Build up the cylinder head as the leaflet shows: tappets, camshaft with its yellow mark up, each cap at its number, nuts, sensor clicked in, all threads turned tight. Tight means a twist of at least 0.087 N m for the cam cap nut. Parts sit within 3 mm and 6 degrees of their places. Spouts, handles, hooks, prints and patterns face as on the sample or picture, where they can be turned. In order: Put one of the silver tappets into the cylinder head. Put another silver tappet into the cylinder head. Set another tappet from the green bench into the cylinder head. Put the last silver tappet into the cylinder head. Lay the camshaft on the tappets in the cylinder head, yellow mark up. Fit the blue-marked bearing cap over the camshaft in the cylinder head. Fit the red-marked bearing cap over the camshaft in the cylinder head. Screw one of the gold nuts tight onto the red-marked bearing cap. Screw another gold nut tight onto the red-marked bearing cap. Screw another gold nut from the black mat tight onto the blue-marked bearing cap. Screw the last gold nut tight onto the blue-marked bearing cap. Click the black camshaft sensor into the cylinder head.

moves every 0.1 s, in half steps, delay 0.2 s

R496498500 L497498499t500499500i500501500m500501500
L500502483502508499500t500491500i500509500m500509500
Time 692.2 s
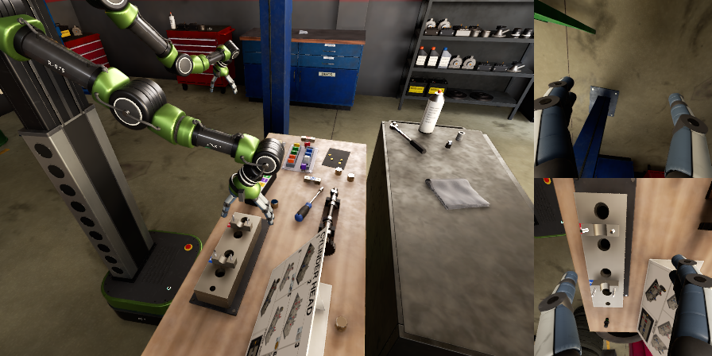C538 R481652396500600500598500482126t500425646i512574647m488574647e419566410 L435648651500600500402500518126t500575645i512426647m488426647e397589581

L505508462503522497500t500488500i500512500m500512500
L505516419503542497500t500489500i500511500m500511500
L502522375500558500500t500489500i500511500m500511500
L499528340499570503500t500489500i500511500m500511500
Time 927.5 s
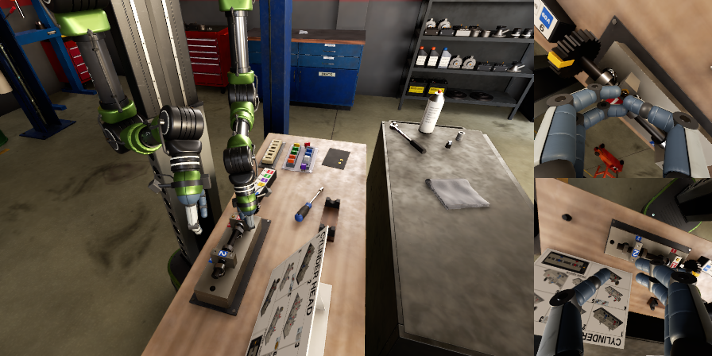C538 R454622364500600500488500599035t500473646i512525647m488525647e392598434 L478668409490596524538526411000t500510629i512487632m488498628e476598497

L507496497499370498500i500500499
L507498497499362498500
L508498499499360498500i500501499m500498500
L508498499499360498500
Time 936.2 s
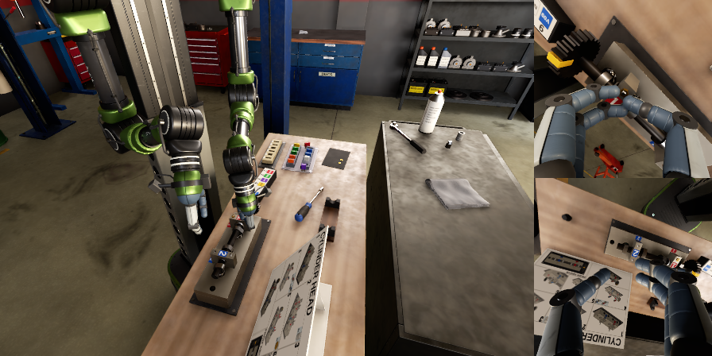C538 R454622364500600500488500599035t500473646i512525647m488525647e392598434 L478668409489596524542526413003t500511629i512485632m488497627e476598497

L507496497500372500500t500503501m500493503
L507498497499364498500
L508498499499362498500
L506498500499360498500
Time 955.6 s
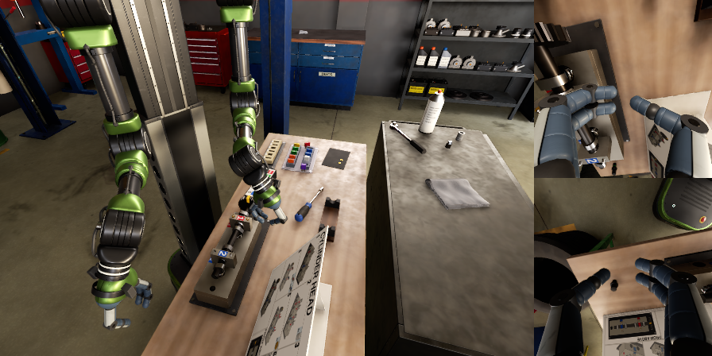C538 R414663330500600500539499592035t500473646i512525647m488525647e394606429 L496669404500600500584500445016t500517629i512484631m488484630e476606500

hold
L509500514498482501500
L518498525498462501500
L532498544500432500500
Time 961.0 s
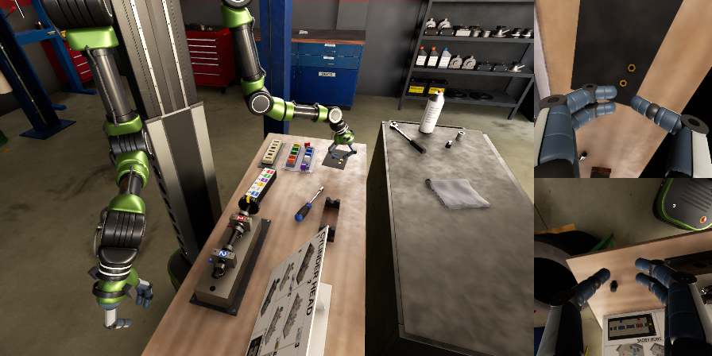C538 R414663331500600500539500592035t500473646i512525647m488525647e394607429 L587690524500600500598500480016t500517629i512484631m488484630e490606510

L494540500500514500500
L496526501
hold
hold
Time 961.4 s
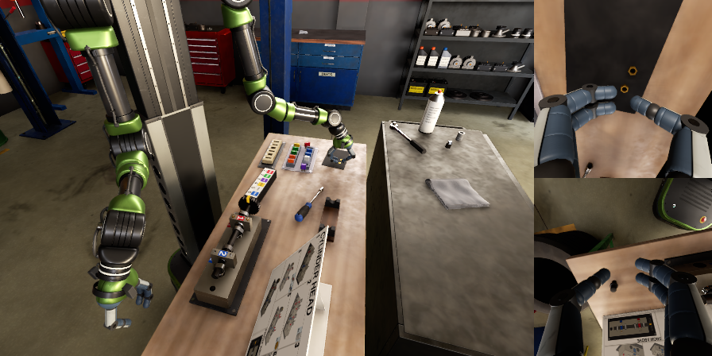C538 R414663331500600500539500592035t500473646i512525647m488525647e394607429 L586697524500600500596500472016t500517629i512484631m488484630e493605511

hold
hold
L499500503
L501502504
L501504504
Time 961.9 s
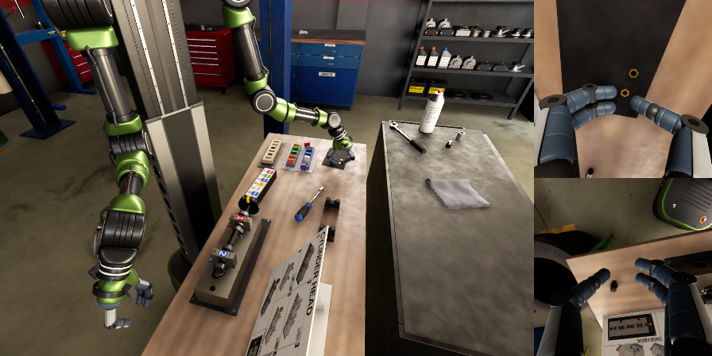C538 R414663331500600500539500592035t500473646i512525647m488525647e394607429 L586698524500600500596500471016t500517629i512484631m488484630e493605511

L501506502
hold
L498504501
Lt500500501
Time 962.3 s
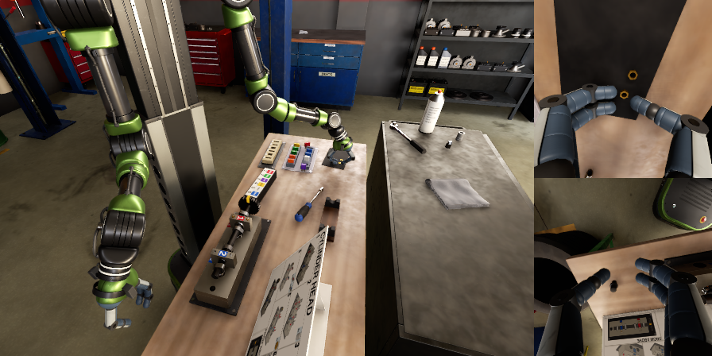C538 R414663331500600500539500592035t500473646i512525647m488525647e394607429 L586698525500600500596500471016t500517629i512484631m488484630e494605511

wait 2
Lt500496501i500505500m500505500
hold
Lt500496501i500505500m500505500
Lt500496500i500505500m500505500
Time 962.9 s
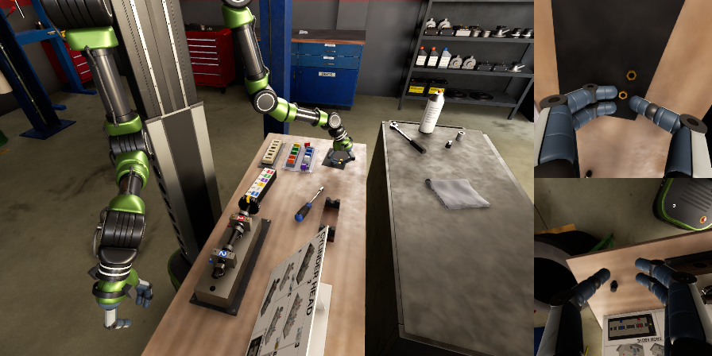C538 R414663330500600500539500592035t500473646i512525647m488525647e394607429 L587698525500600500596500471009t500514629i512488631m488488631e494605511

Lt500495500i500505500m500505500
Li500505500m500505500
Lt500500501i500501500m500505500
Lt500499499i500502498m500500499
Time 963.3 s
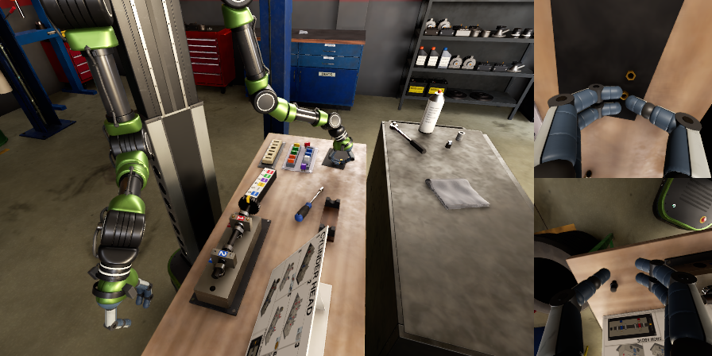C538 R414663330500600500539500592035t500473646i512525647m488525647e394607429 L587698525500600500596500471002t500511629i512491631m488492631e494605511

Lt500498498i500503497m500500498
Li500503498m500499499
Lt500497499i500504498m500501499
Lm500501500
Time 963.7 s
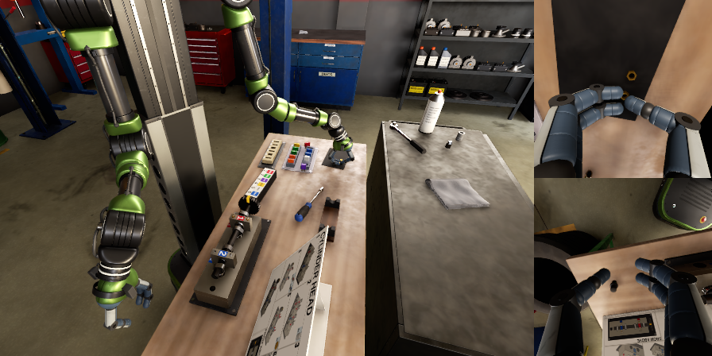C538 R414663330500600500539500592035t500473646i512525647m488525647e394607429 L587698525500600500596500471000t500510628i512491631m488494629e494605511

hold
Lt500497499m500501500
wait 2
L496500501t500496498i500506497m500502499
L496498501
L496492501
L496486501
L498482501
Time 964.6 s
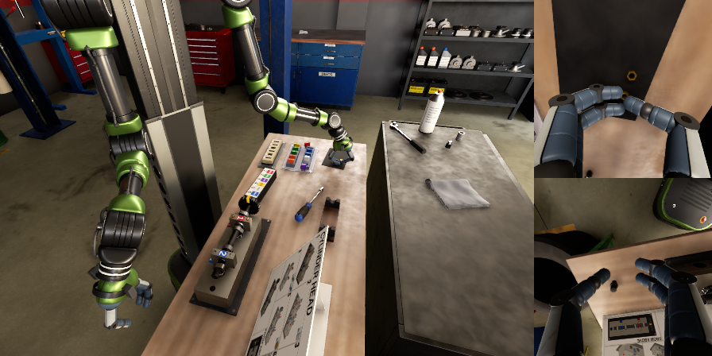C538 R414663331500600500539500592035t500473646i512525647m488525647e394607429 L586698525500600500596500471000t500509628i512491631m488496628e494605511

L498482501
hold
L498492501
hold
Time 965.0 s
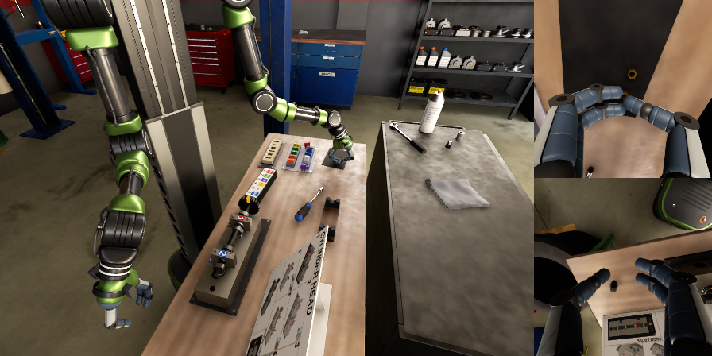C538 R414663331500600500539500592035t500473646i512525647m488525647e394607429 L586696525500600500596500471000t500509628i512491631m488497628e493605511

hold
hold
L488490479500506500500
L475482452500512500500
L457470416500522500500
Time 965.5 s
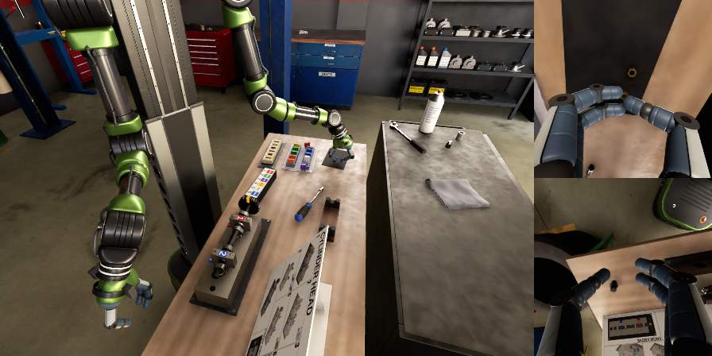C538 R414663331500600500539500592035t500473646i512525647m488525647e394607429 L586695524500600500596500471000t500509628i512491631m488497628e492605511

R498500501 L444458387500530500500
L433450365500536500500
L427446354500538500500
L424446351500540500500
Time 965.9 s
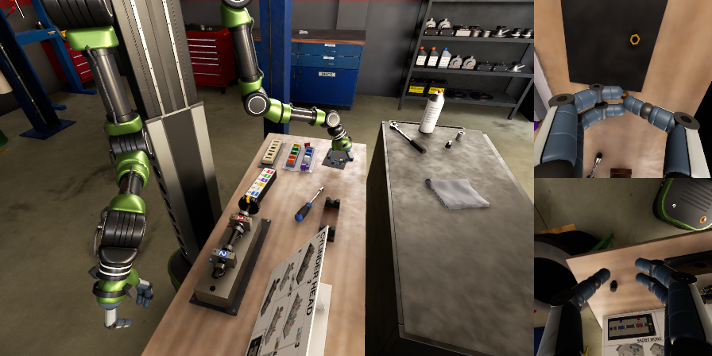C538 R414663331500600500539500592035t500473646i512525647m488525647e394607429 L580691511500600500592500460000t500509628i512491631m488497628e482606507

L423446350498540501500
L423446350498542501500
L423446350498540501500
L423446350498540501500
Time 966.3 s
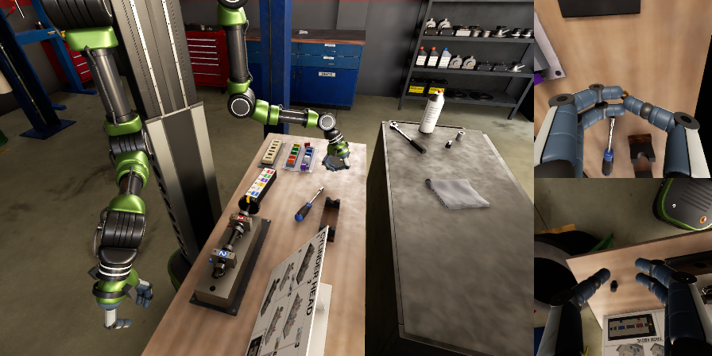C538 R414663330500600500539500592035t500473646i512525647m488525647e394607429 L569682487500600501581501441000t500509628i512491631m488497628e470607507

L423446350498540501500
L421448348498542501500
L417448350496542501500
L409452353496542501500
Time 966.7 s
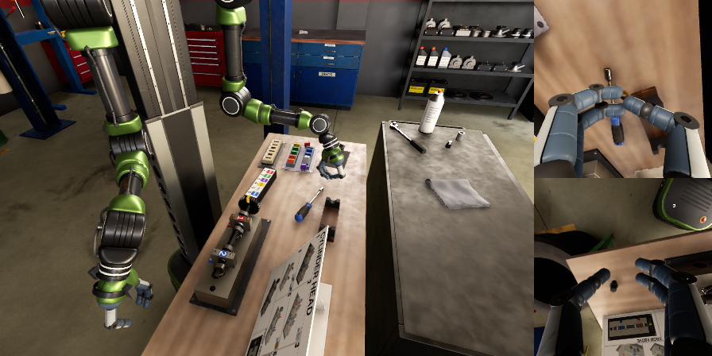C538 R414663330500600500539500592035t500473646i512525647m488525647e394607429 L556673460500600501564501423000t500509628i512491631m488497628e468606510

L403456357496542501500
L392462364499542503500
L383466369499540503500
L373472375499540503500
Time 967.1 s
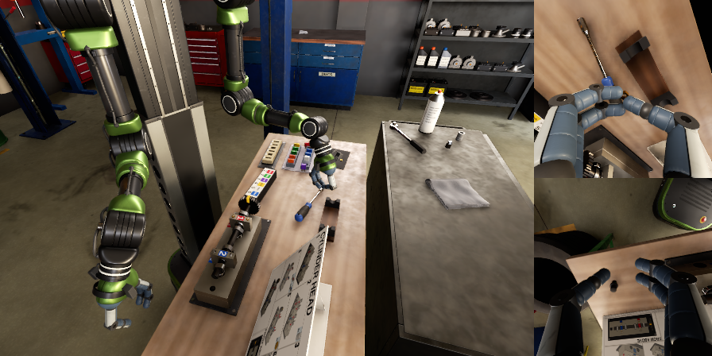C538 R414663330500600500539500592035t500473646i512525647m488525647e394607429 L542666437500600501544500410000t500509628i512491631m488497628e471606511

L365476382498540501500
L358482392498540501500
L353488400498538501500
L347492407499538503500
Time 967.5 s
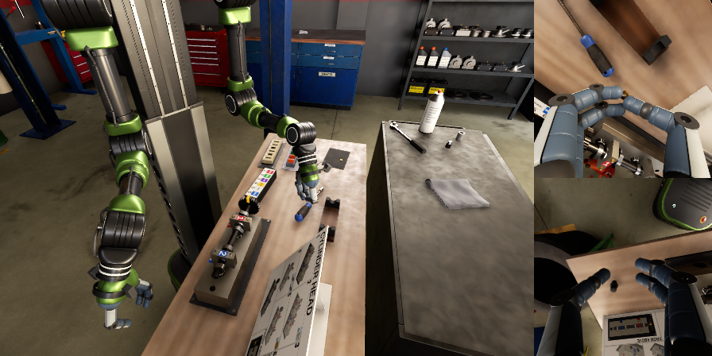C538 R414663330500600500539500592035t500473646i512525647m488525647e394607429 L525662420501600501526501404000t500509628i512491631m488497628e474607509

L342496413499538503500
L341498415499536503500
L339500416499536503500
L339500416499538503500
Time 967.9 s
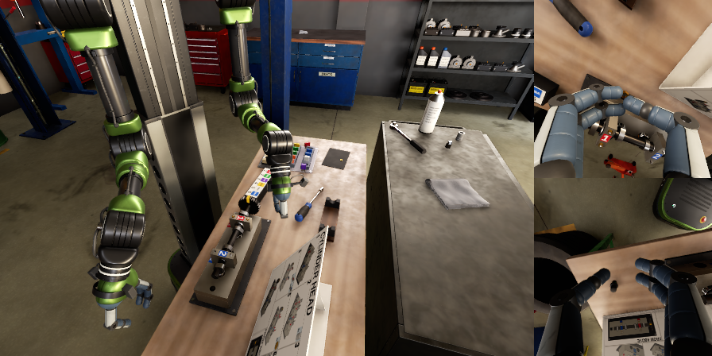C538 R414663330500600500539500592035t500473646i512525647m488525647e394607429 L498661403501600501504501400000t500509628i512491631m488497628e476607504

L340500418499538503500
L343498419499538503500
L348500421499534503500
L369504432499528503500
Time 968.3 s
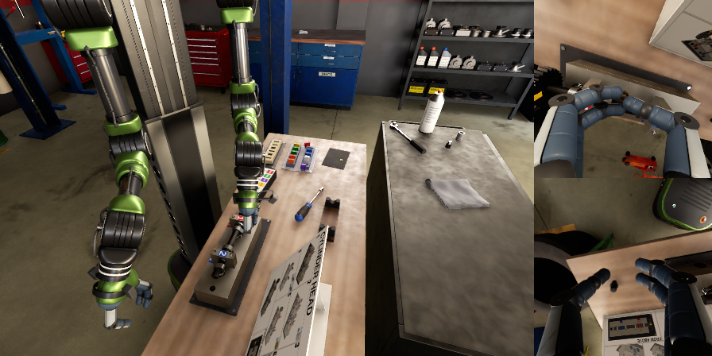C538 R414664330500600500539500592035t500473646i512525647m488525647e394607429 L477661391501600501486501401000t500509628i512491631m488497628e476606492

L396510448499522503500t500496499i500507496
L434522467
L466532483498508501500
L488528496
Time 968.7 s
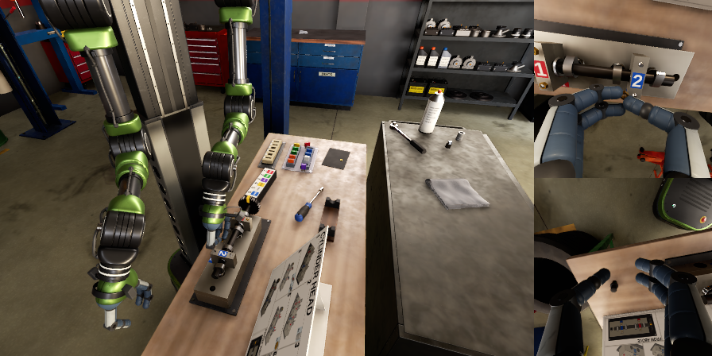C538 R414664330500600500539499592035t500473646i512525647m488525647e394607429 L457662380500600501471501404000t500509628i512491631m488497628e472603481

hold
L499506503
hold
hold
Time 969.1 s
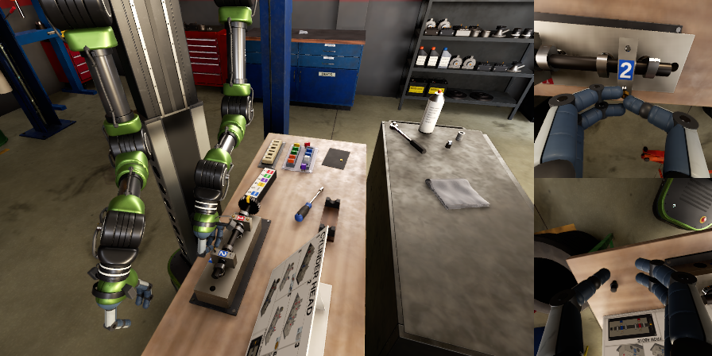C538 R414664330500600500539500592035t500473646i512525647m488525647e394607429 L454666378500600500469500405000t500509629i512491631m488497628e472603480

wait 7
L501498504
hold
hold
hold
L501498502503500507500
L503498501503500514500
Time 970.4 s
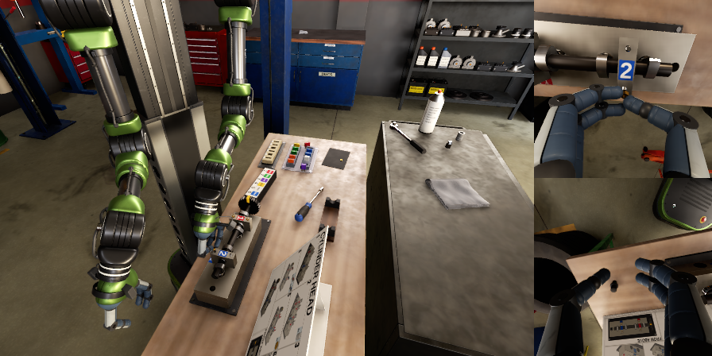C538 R414664330500600500539499592035t500473646i512525647m488525647e394607429 L454667378500600500469500405000t500509629i512491631m488497628e472603480

L503498501505500519500t500495497m500501500
L503498503506500521500
L503498503507500523500
L503498503505500524500
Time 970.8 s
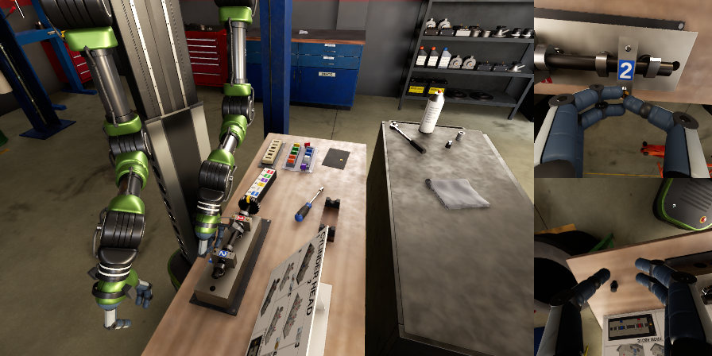C538 R414664330500600500539499592035t500473646i512525647m488525647e394607429 L454667378493600502469500405000t500509629i512491631m488497628e473603479

L503498501505500524500
L503496501504500522500
L503496501506500521500
L503496501506500521500
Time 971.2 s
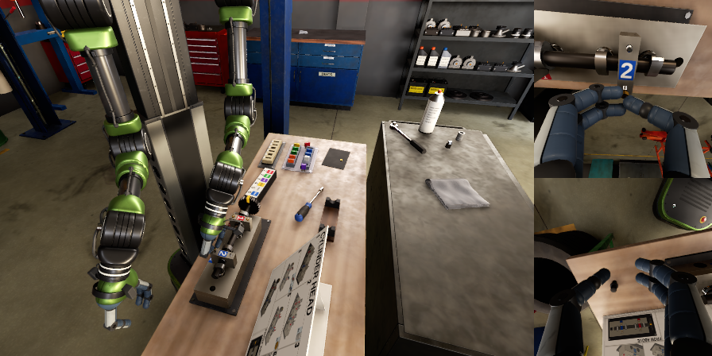C538 R414664330500600500539499592035t500473646i512525647m488525647e394607429 L454667378480598505469499405000t500509629i512491631m488497628e475602478

L503498503507500523500
L503498503504500522500
L503498503502500516500
hold
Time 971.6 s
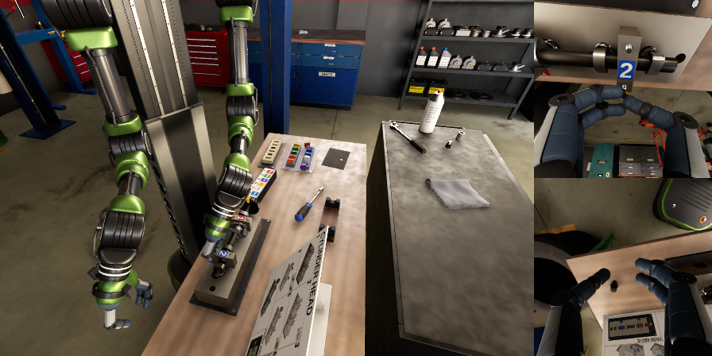C538 R414664330500600500539499592035t500473646i512525647m488525647e394607429 L454666378469595508469498405000t500509629i512491631m488497628e476602476

hold
hold
hold
hold
